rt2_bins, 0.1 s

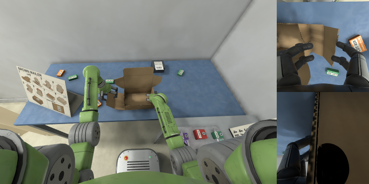R 557 -140 22, 61 0 -79, 0 100 0, 6, tips 19 -8 127, 18 14 127, -18 14 128, -18 -7 129. L 507 186 119, 1 -20 -98, -4 98 -20, 58, tips 18 43 146, 18 -31 131, -18 -31 131, -18 31 131. Base. Head -2 56. Camera 101 -1 773, 56 -2 -83, -3 -100 0

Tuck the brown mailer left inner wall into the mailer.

0 128 128 128 128 128 128 254 128 128 128 128 128 128 128 128 128 128 128 128 126 143 125 115 127 128 142 128 128 128 128 128 128 128 128 128 128 128 128 128 128 128 128 128
